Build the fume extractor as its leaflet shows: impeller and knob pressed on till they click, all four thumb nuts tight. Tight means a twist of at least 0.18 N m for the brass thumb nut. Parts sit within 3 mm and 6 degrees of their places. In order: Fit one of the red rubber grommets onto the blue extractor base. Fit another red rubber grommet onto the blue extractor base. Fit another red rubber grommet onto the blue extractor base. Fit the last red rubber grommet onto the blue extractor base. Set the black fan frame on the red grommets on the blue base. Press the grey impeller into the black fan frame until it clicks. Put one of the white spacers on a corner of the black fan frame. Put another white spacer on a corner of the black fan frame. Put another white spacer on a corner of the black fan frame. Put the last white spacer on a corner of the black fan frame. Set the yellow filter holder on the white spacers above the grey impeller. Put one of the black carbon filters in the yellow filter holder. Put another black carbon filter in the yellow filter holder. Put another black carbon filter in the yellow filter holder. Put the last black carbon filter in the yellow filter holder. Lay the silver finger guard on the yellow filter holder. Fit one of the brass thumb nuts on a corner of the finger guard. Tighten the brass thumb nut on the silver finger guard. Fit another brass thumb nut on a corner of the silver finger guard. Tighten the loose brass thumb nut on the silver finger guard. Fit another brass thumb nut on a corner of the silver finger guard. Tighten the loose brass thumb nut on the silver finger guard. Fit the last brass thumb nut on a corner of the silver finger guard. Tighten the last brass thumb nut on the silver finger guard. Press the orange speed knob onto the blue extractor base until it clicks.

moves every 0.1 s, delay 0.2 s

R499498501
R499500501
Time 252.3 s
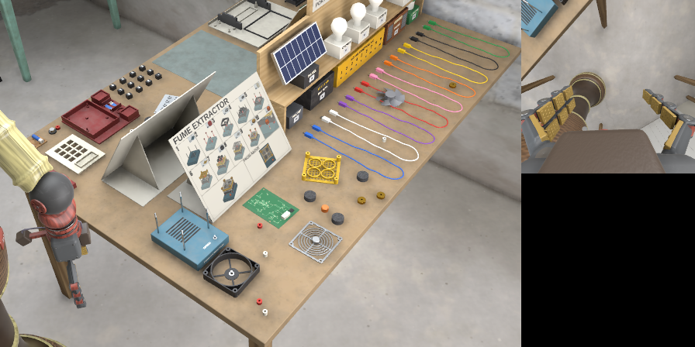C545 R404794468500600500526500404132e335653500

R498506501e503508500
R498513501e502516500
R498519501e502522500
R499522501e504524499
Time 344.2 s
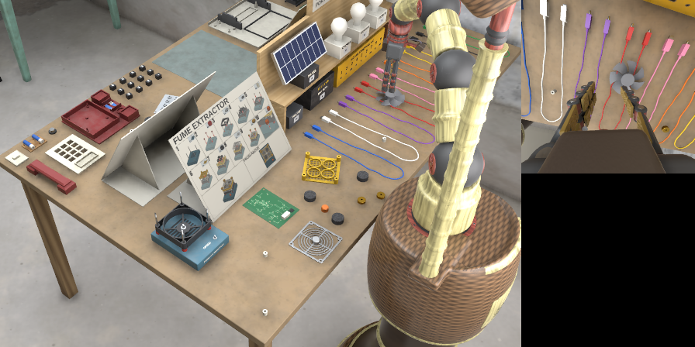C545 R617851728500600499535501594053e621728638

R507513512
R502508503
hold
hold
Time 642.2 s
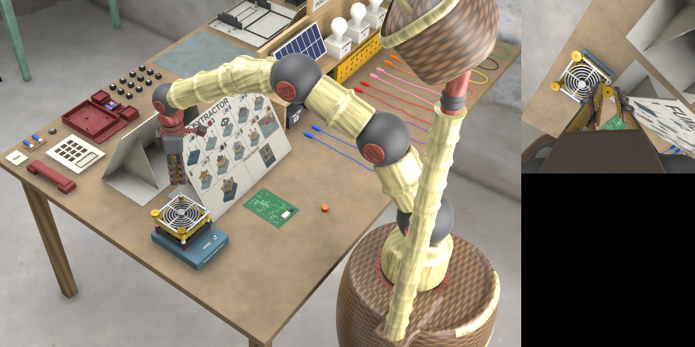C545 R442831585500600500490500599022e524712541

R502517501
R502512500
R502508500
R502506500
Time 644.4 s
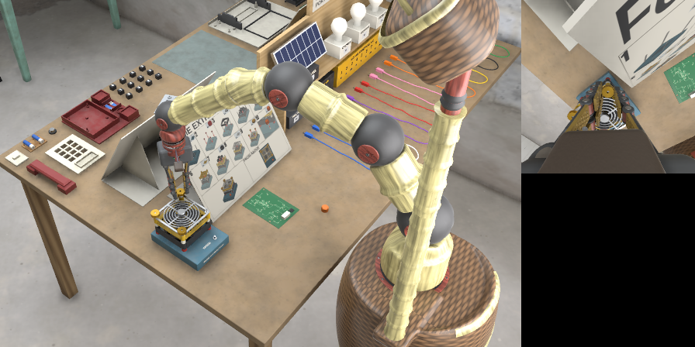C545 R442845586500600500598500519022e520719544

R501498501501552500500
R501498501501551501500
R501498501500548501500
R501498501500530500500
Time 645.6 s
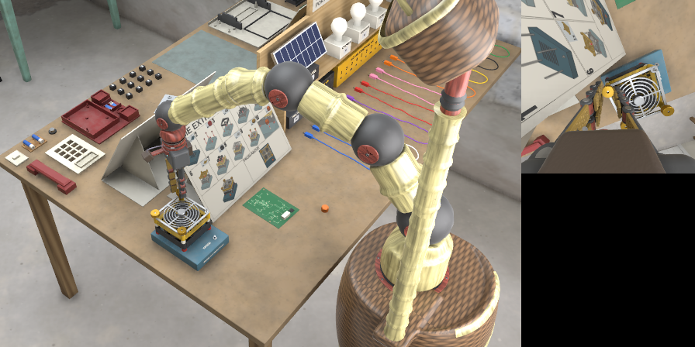C545 R442845586500600499549500413022e521719544

hold
R501498499500497500500
R501498500500479500500
R501498500500460500500
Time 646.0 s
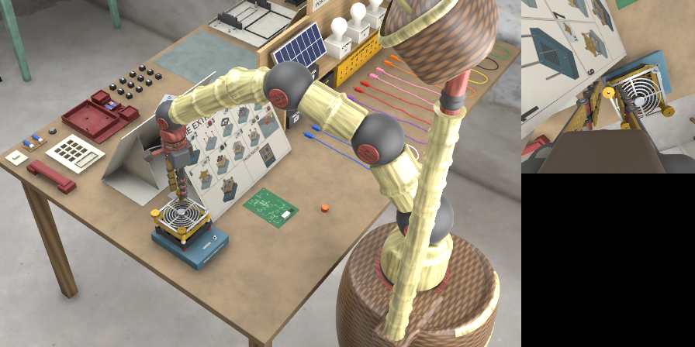C545 R442845586500600500550500413031e521719544

R502498500500451500500
R502498500500449500500
R502498500500449500500
R501498500500450500500
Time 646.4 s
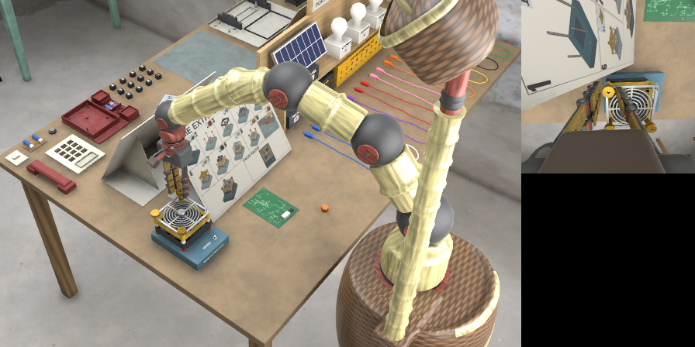C545 R442845586500600500585500448031e521719544

R501498500500450500500
R501498500500449500500
R502498500500449500500
R502498500500450500500
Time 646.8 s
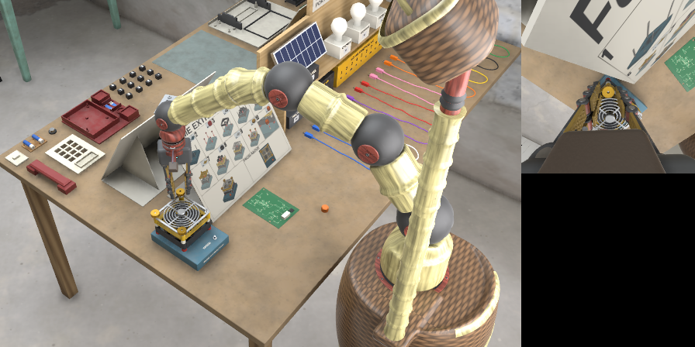C545 R442845586500600500598500521031e521719544

R502498501500450500500
R501498501500449500500
R501498500500449500500
R501498500500450500500
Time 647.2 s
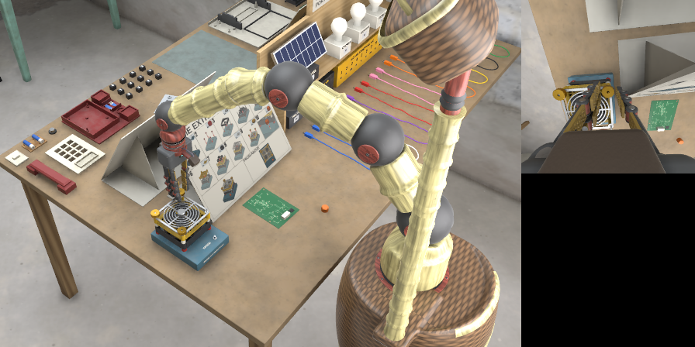C545 R442845586500600500556500583031e521719543

R502498500500450500500
R502498500500449500500
R502498500500449500500
R501498500500450500500
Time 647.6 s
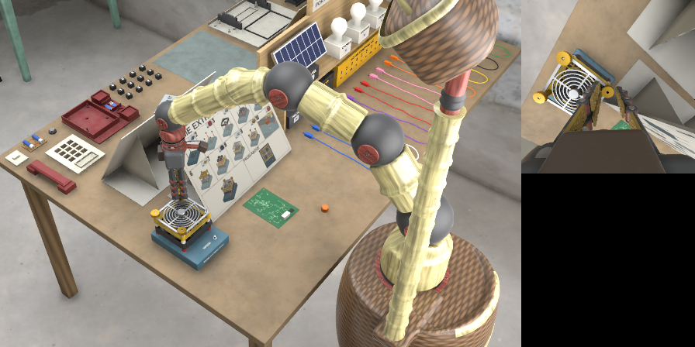C545 R442845586500600500493500600031e521719544

R501498500500450500500
R501498500500449500488
R502498500500449500500
R502498500500453500500
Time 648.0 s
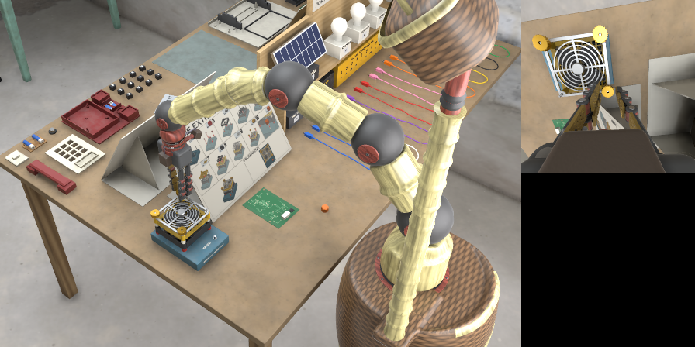C545 R442845586500600500420500560031e521719544

R502498500500471500500
R501498500500490500500
hold
R502498500500500500490
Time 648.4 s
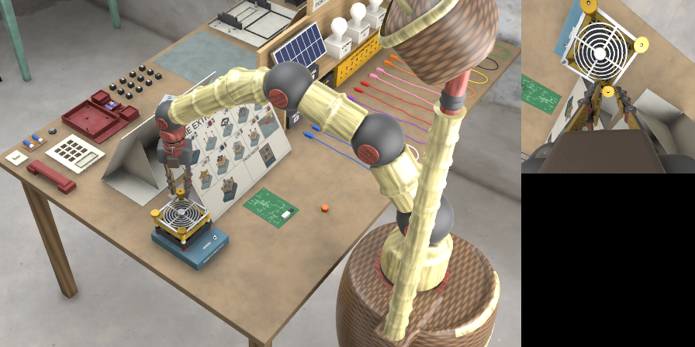C545 R442845586500600500400500501025e521719544

R502498500500500500490
R502498500500500500490
hold
R502498499500504500500
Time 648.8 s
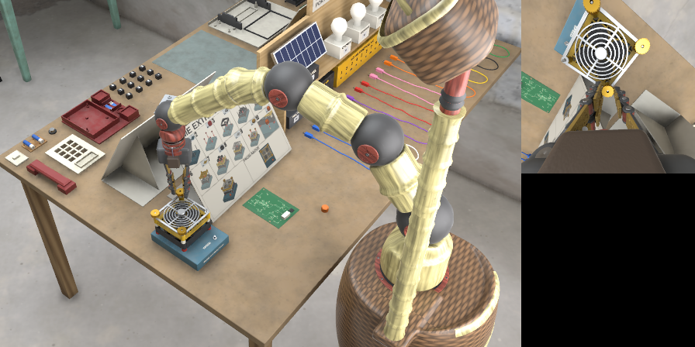C545 R442845586500600500400500500023e521719544

R502498499500524500500
R502498500500544500500
R502498500500554500500
R502498500500556500500
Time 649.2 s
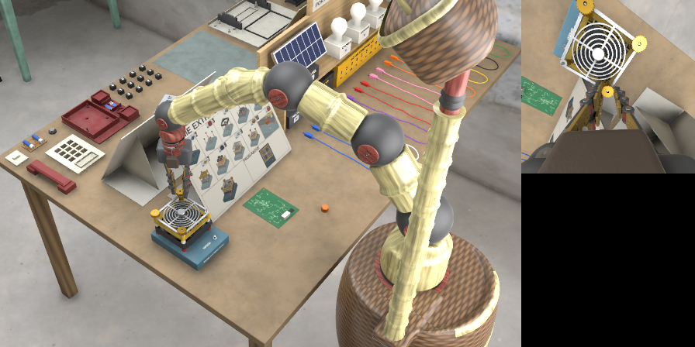C545 R442845586500600500401500514023e521719543

R502498500500556501500
R502498500500556501500
R501498500500555500500
R501498500500555500500
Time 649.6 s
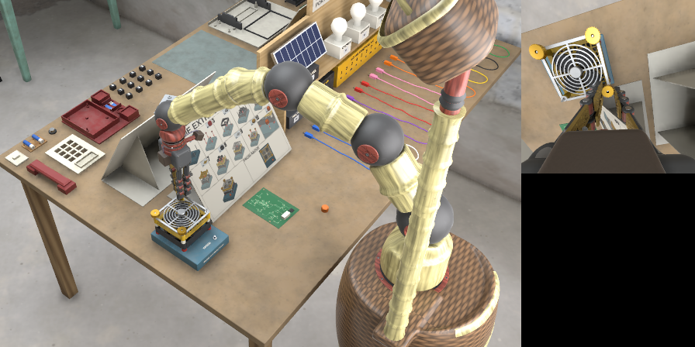C545 R442845586500600500435500576023e521719544

R501498500500556501500
R501498500500556501500
R501498500500556500500
R501498500500556500500
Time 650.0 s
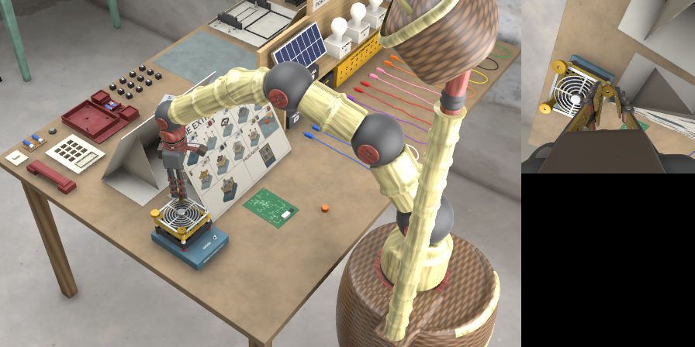C545 R442845586501600500513500599023e521719544

R501498500500555501500
R501498500501555501500
R501498501501556500500
R501498501500556500500
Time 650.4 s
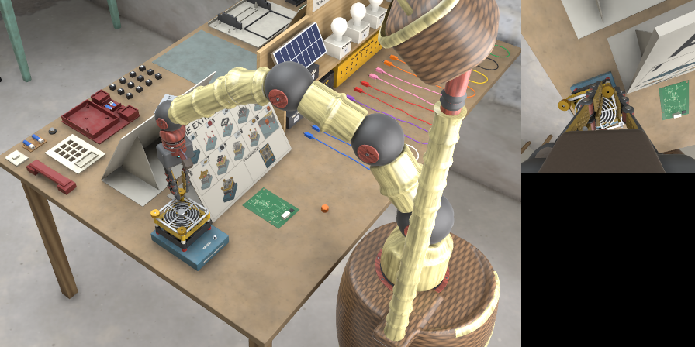C545 R442845586500600500588500548023e521719544

R501498501500556501500
R501498501500556501510
R501498501501556500505
R501498501501552500508
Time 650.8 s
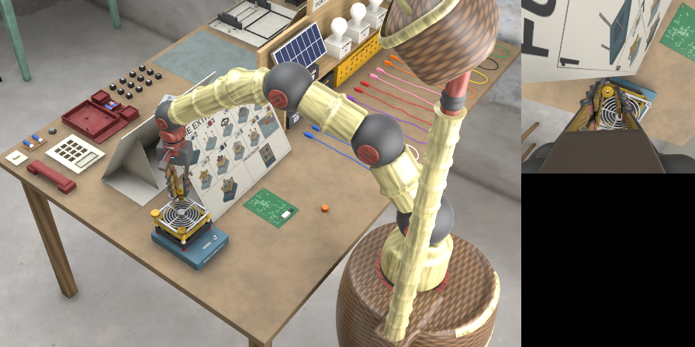C545 R442845586501600500597499477022e521719544

R501497501500532501500
R502498501500511501500
hold
R502498499
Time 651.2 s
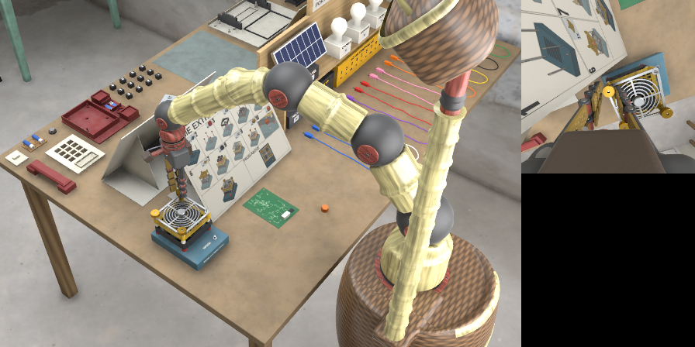C545 R442845586500600500551500414029e521719544

hold
R501498500500500500500
hold
hold
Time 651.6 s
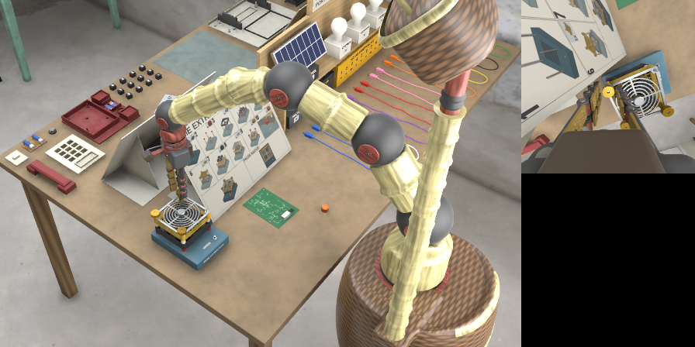C545 R442845586500600500550500413031e521719544

hold
hold
R502498500500477500500
R502498500500454500500
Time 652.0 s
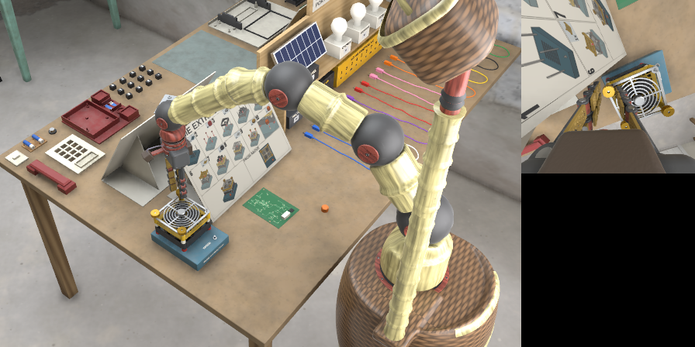C545 R442845586500600500550500413031e521719544

R501498500500445500500
R501498500500444500500
R502498500500444500500
R502499500500445500500
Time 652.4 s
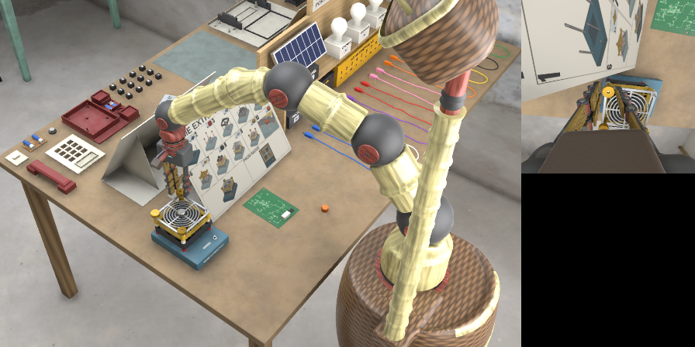C545 R442845586500600500588500452031e521719544

R502499500500445500500
R501498500500444500500
R501498500500444500500
R501498500500445500500
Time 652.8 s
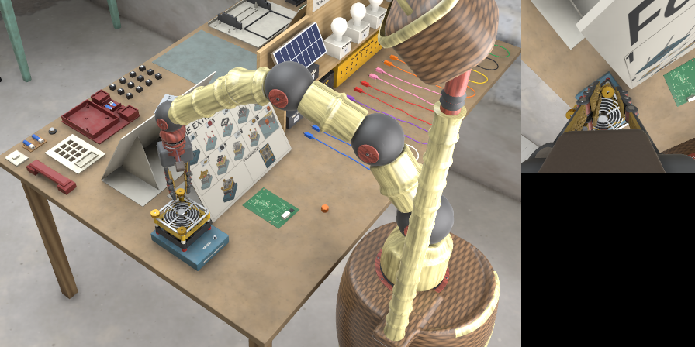C545 R442845586500600500590500543031e521719544

R502498500500445500500
R502498500500444500500
R502498500500444500500
R501498500500445500500
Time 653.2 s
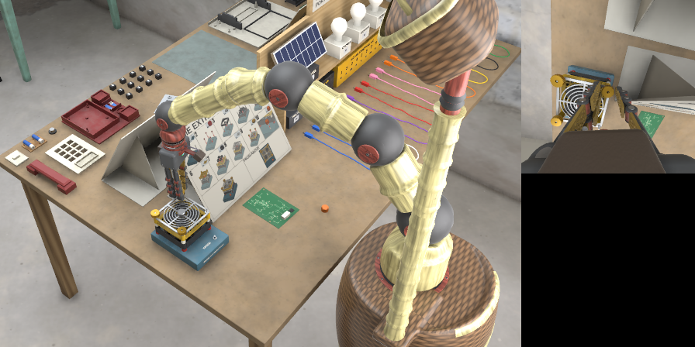C545 R442845586500600500539500592031e521719543

R501498500500445500500
R501499500500444500500
R502499500500444500500
R502498500500445500488
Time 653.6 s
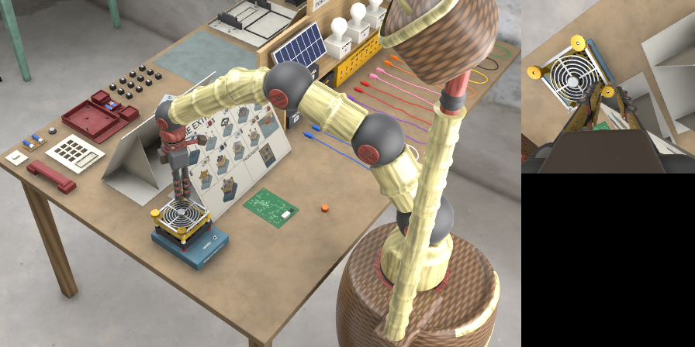C545 R442845586500600500458500591031e521719544

R502498500500445500500
R501498500500448500500
R501498500500467500500
hold
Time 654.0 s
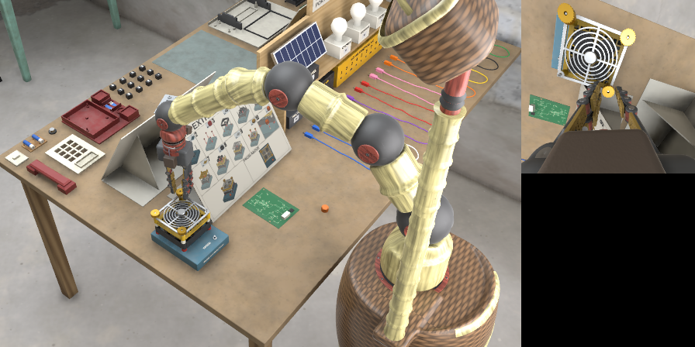C545 R442845586500600500402500520029e521719544

hold
R502498500500500500490
R502498500500500500490
R502498500500504500490
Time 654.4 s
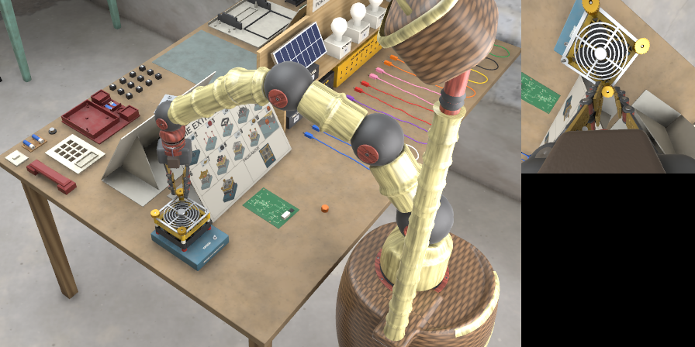C545 R442845586500600500400500500023e521719544

R502498500500524500500
R502498500500544500500
R502498500500554500500
R502498500500555500500
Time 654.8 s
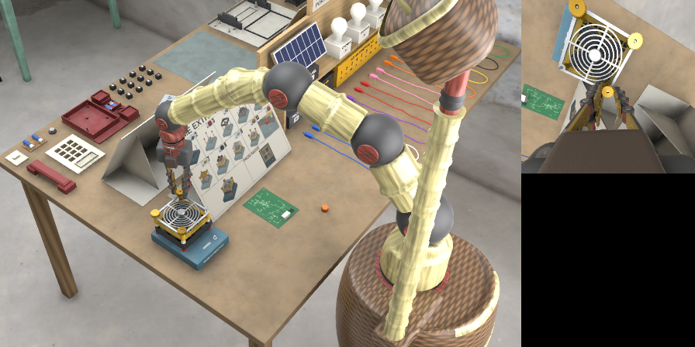C545 R442845586500600500403500524022e521719544

R502498500500555500500
R502498500500556500500
R501498500500556500500
R501498500500556500500
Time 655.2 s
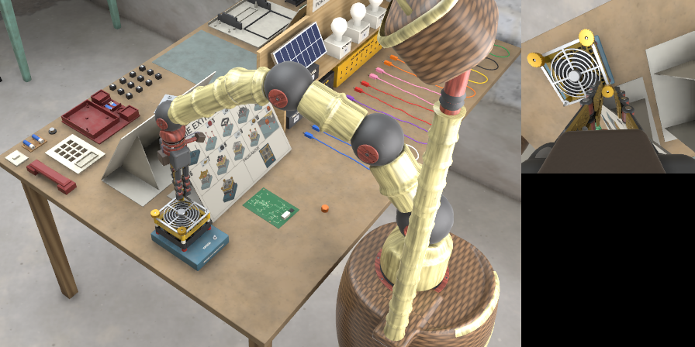C545 R442845586500600500452500588022e521719544

R501498500500556500500
R501498500501555501500
R501498500501555501500
R501498500500556500500
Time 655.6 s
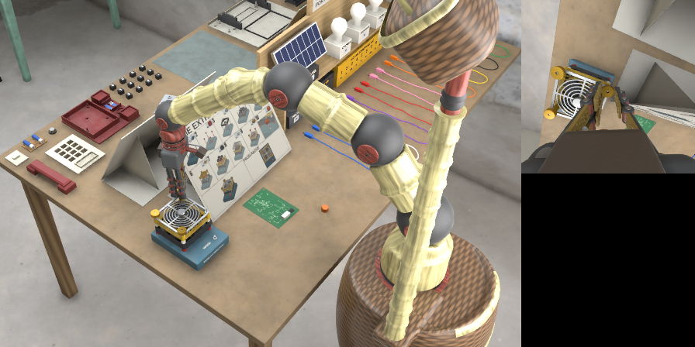C545 R442845586500600500534500594022e520719544

R501498500500556500500
R501498500500556500500
R501498501501556501500
R501498501501555500500
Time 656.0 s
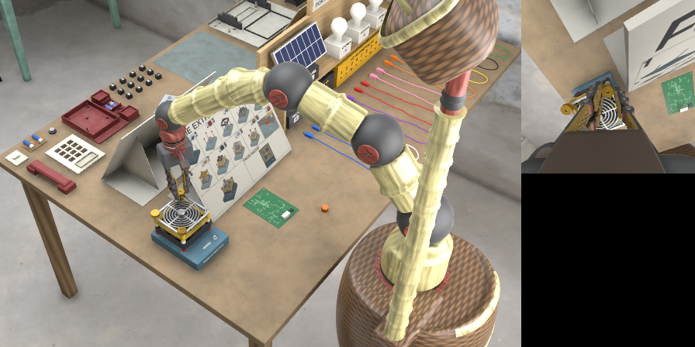C545 R442845586500600500592500538022e520719544

R501498501500555500500
R501498501500556501510
R501498501501556501505
R501498501501552500508
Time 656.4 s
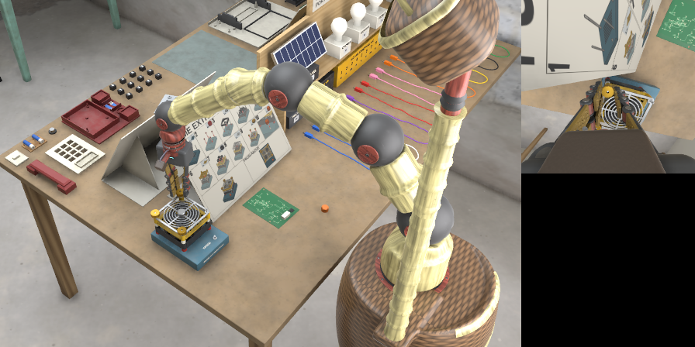C545 R442846586500600499590499457022e520719544

R501498501500532500500
R501498501500512500500
hold
hold
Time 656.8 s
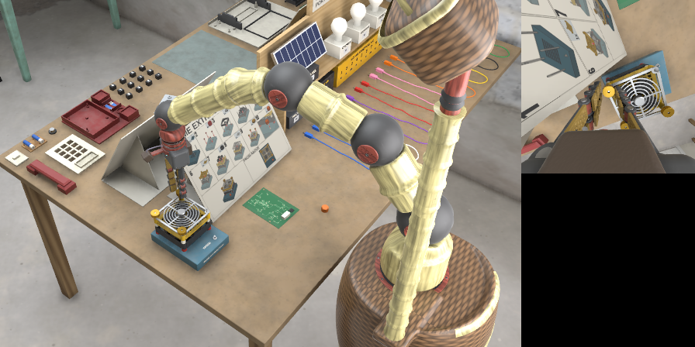C545 R442845586500600500550499413029e520719544

hold
hold
R502498500500478501500
R502498500500457501500
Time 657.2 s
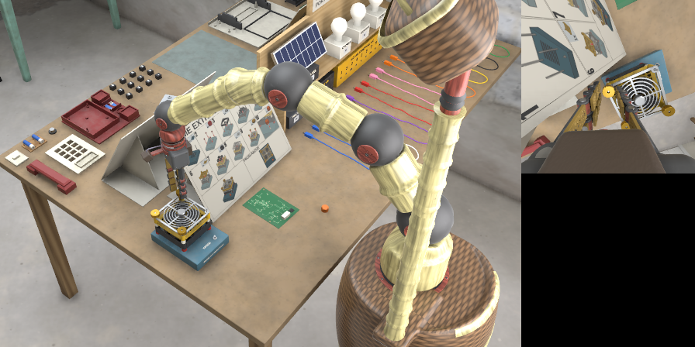C545 R442845586501600500549500413031e520719544

R502498500500450500500
R501498500500450500500
R501498500500449500500
R501498500500449500500
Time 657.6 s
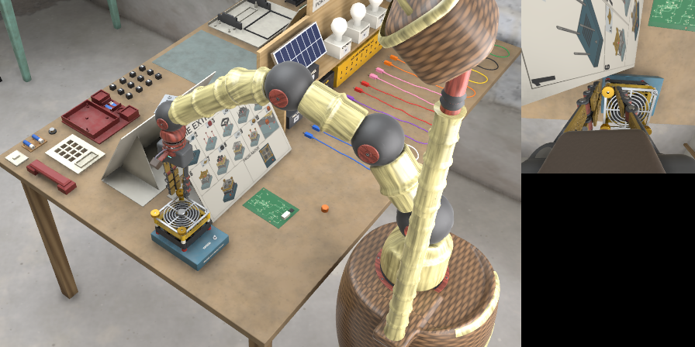C545 R442845586500600500590500456031e521719544

R502498500500450500500
R502498500500450500500
R502498500500449500500
R501498500500449500500
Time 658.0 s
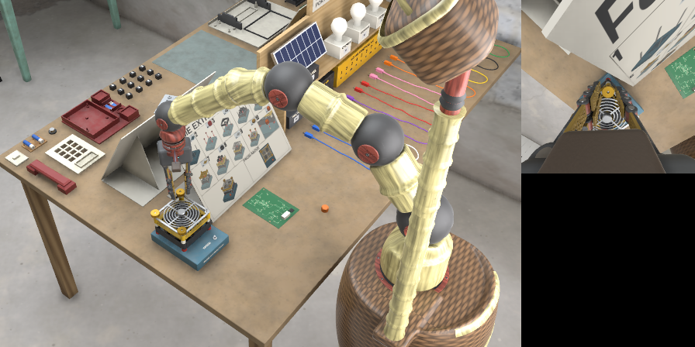C545 R442845586500600500598500521031e521719544

R501498500500450500500
R501498500500450500500
R502498500500449500500
R502498500500449500500
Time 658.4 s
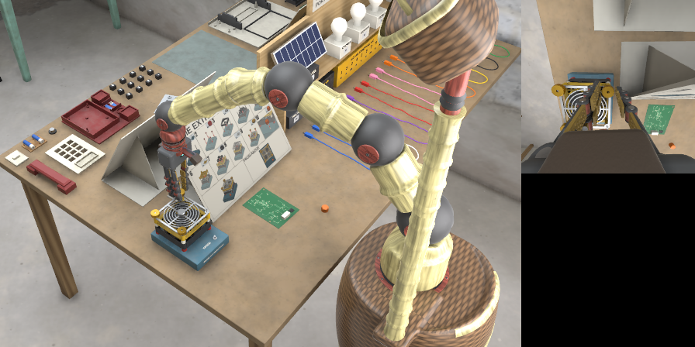C545 R442845586500600500548500588031e521719544

R502498501500450500500
R501498501500450500500
R501498500500449500500
R501498499500449500500
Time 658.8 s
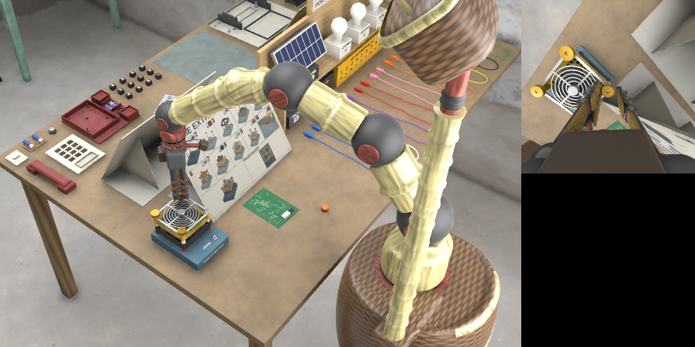C545 R442845586500600500474500597031e521719544

R502498500500450500500
R502498500500450500488
R502498500500449500500
R501498500500453500500
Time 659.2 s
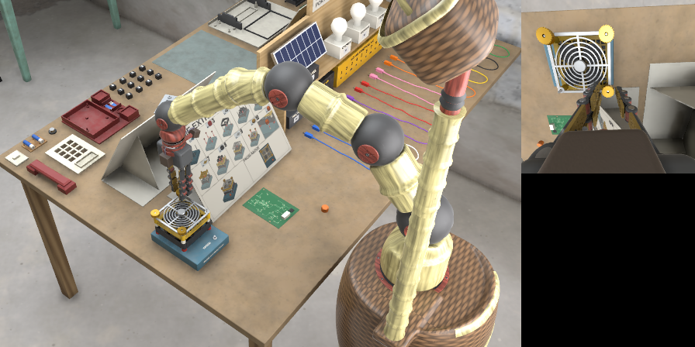C545 R442845586500600500415500552031e521719544

R501498500500471500500
R502499500500489500500
hold
R502499500500500500490
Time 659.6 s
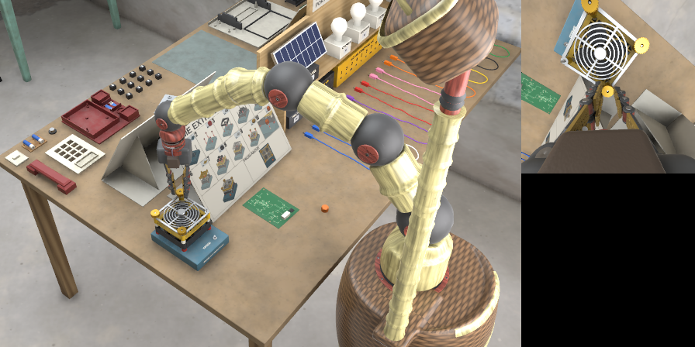C545 R442845586500600500400500501023e521719544

R502499500500501500490
R502499500500505500490
R502498500500523500500
R502498500500544500500
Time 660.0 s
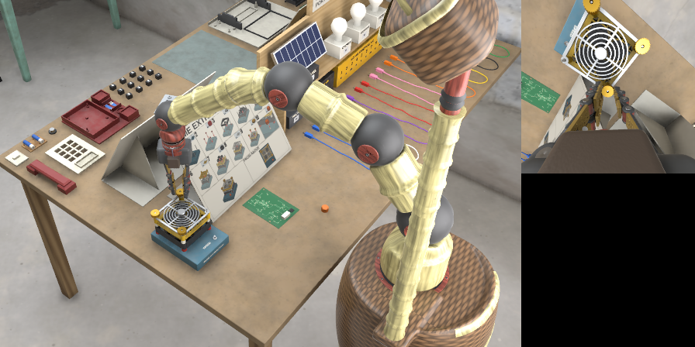C545 R442845586500600500400500500023e521719544

R502498499500554500500
R502498499500555500500
R502498499500555501500
R501498500500556501500
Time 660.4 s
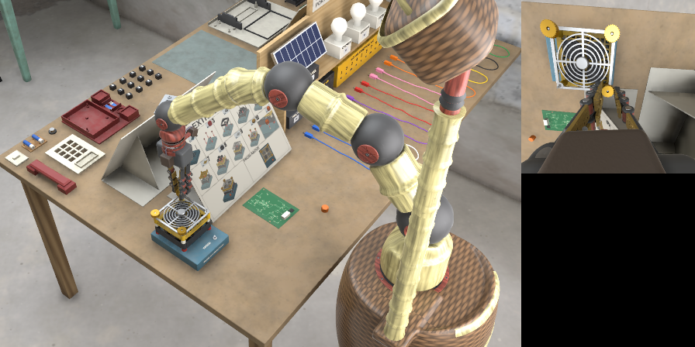C545 R442845586500600500415500552023e521719544

R501498500500556500500
R501498500500556500500
R501498500500556501500
R501498500500556501500
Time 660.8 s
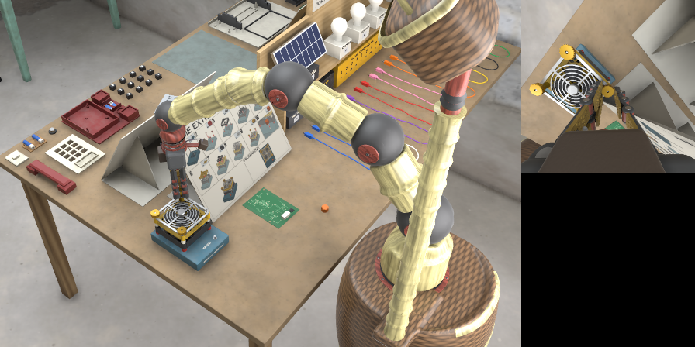C545 R442845586501600500492500600023e520719544

R501498500500555501500
R501498500500555501500
R500498500500556501500
R500498501500556500500
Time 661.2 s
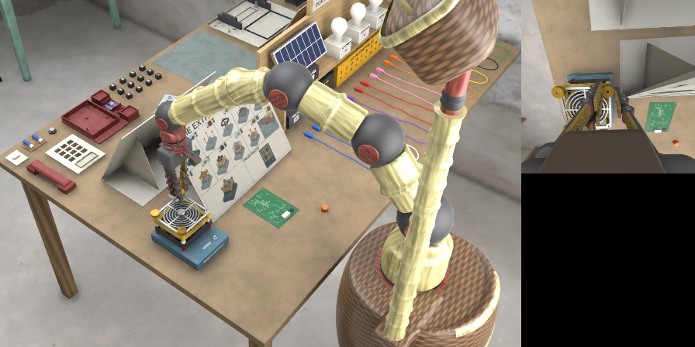C545 R442845586500600500568500573022e521719544

R501498501500556500500
R501498501501556501500
R501498501501556501500
R501498501501555501510
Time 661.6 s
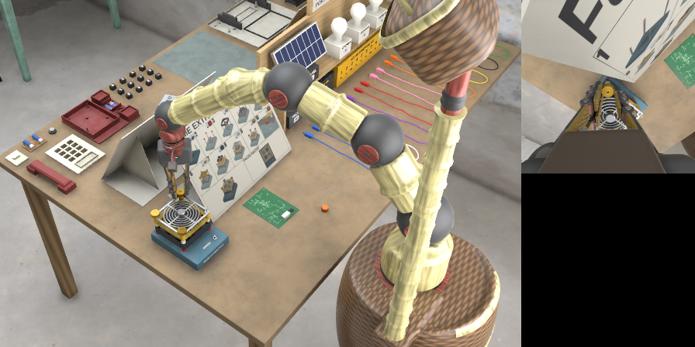C545 R442845586501600500600499498022e520719544

R501498501500555501505
R501498501500552501508
R501498501501533500500
hold
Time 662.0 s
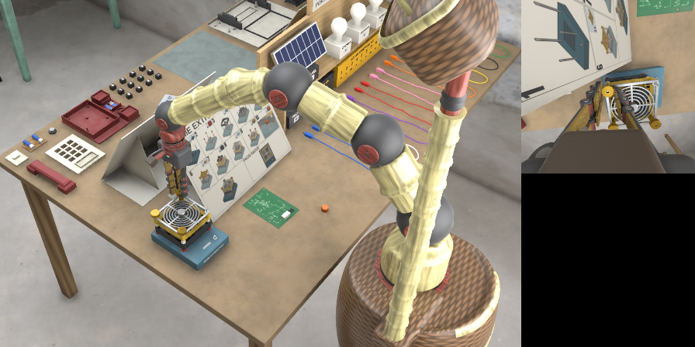C545 R442845586500600500573499432022e520719544

hold
R502498500500500501500
hold
hold
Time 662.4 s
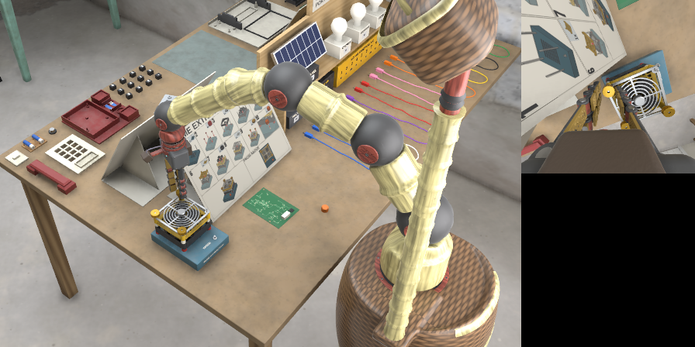C545 R442845586500600500550500414031e520719544

R502498500
hold
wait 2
R501498500500477500500
R501498500500453500500
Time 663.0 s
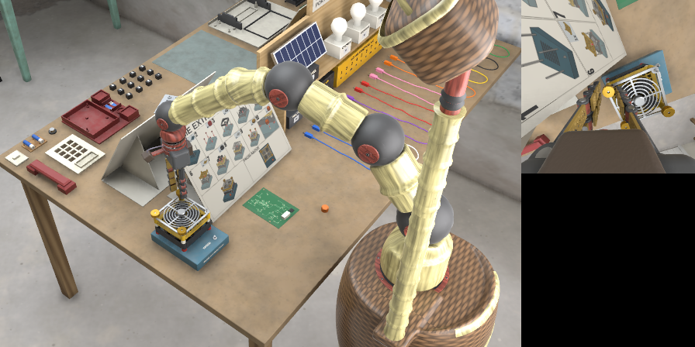C545 R442845586500600500550500413031e521719544

R502498500500445500500
R502498500500445500500
R502498500500444500500
R501499500500444500500
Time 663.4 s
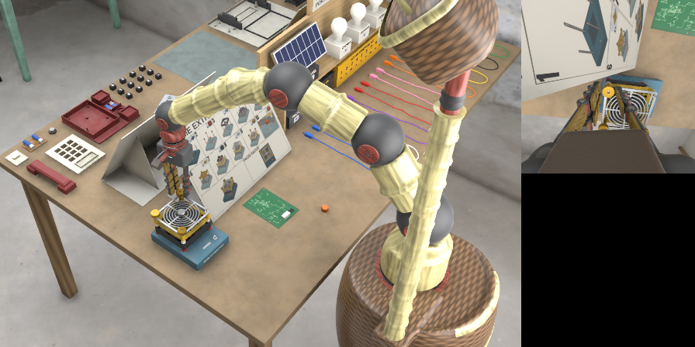C545 R442845586500600500592500462031e521719544

R501499500500445500500
R501498500500445500500
R502498500500444500500
R502498500500444500500
